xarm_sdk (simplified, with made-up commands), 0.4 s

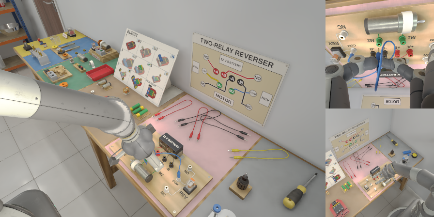R 489 -43 936, 34 -10 -93, 22 97 -2, 2, tips 0 -16 158, 30 107 171, 0 9 161, -30 107 171. Base. Camera 212 -388 1553, 52 54 -66, 70 -72 -3
arm.set_servo_cartesian([488.6, -43.5, 936.5, -178.7, 20.8, 167.5])
arm.set_gripper_position(10)
arm.move_thumb(0.0, -15.9, 158.2)
arm.move_index(30.3, 106.8, 171.1)
arm.move_middle(0.0, 9.1, 160.9)
arm.move_ring(-30.3, 106.8, 171.1)
base.move(0.0, 0.0, 0.0)

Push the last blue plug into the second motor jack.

arm.set_servo_cartesian([488.8, -44.7, 914.7, -180.3, 22.0, 166.9])
arm.set_gripper_position(0)
arm.move_thumb(0.0, -4.1, 150.9)
arm.move_index(30.3, 108.7, 170.2)
arm.move_middle(0.0, -9.9, 148.6)
arm.move_ring(-30.3, 108.6, 170.2)
base.move(0.1, 0.0, 0.0)
